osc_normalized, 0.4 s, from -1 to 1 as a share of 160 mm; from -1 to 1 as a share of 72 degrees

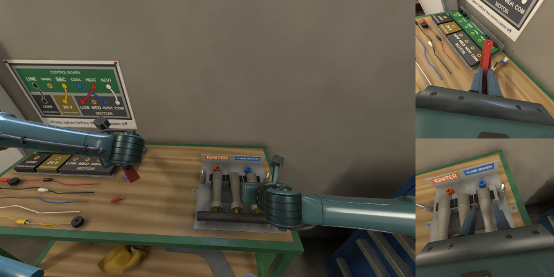R 482 -53 67, 74 12 -66, 17 -99 1, 37. L 456 379 146, 50 65 -57, 79 -62 -1, 11. Base. Head 12 36. Camera 115 19 495, 79 18 -58, 22 -98 0

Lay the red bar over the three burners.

[-0.067, -0.008, 0.335, 0.000, 0.000, 0.000, 0.32, 0.189, -0.684, -0.034, -0.003, -0.002, -0.558, 1.00, 0.000, 0.000, 0.000, 0.000, 0.000]
